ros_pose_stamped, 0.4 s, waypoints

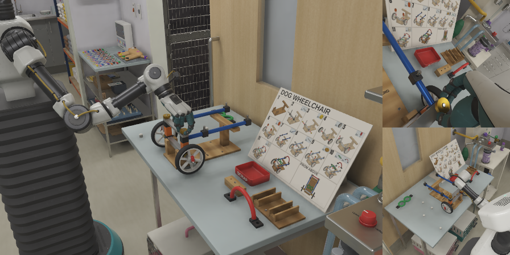R 478 -522 169, 1 1 -100, 44 -90 0, 22, tips 14 29 124, 24 66 125, 6 64 125, -10 42 56, -22 42 51. Base. Camera 0 -1630 734, 38 82 -42, 90 -44 -5
pose: {position: {x: 0.4777, y: -0.5220, z: 0.1694}, orientation: {x: -0.974, y: -0.225, z: -0.006, w: 0.003}}
gripper: {position: 0.0216}
thumb: {thumb_x: 0.0141, thumb_y: 0.0286, thumb_z: 0.1243}
index: {index_x: 0.0238, index_y: 0.0662, index_z: 0.1252}
middle: {middle_x: 0.0064, middle_y: 0.0641, middle_z: 0.1245}
ring: {ring_x: -0.0097, ring_y: 0.0415, ring_z: 0.0563}
little: {little_x: -0.0219, little_y: 0.0419, little_z: 0.0511}
base: {forward: 0.0000, left: 0.0000, turn_left: 0.000}

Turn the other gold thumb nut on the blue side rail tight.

pose: {position: {x: 0.4787, y: -0.5213, z: 0.1696}, orientation: {x: -0.989, y: 0.149, z: -0.001, w: 0.000}}
gripper: {position: 0.0064}
thumb: {thumb_x: 0.0184, thumb_y: 0.0360, thumb_z: 0.1223}
index: {index_x: 0.0228, index_y: 0.0627, index_z: 0.1241}
middle: {middle_x: 0.0064, middle_y: 0.0630, middle_z: 0.1245}
ring: {ring_x: -0.0102, ring_y: 0.0428, ring_z: 0.0557}
little: {little_x: -0.0216, little_y: 0.0419, little_z: 0.0511}
base: {forward: 0.0005, left: 0.0000, turn_left: 0.001}
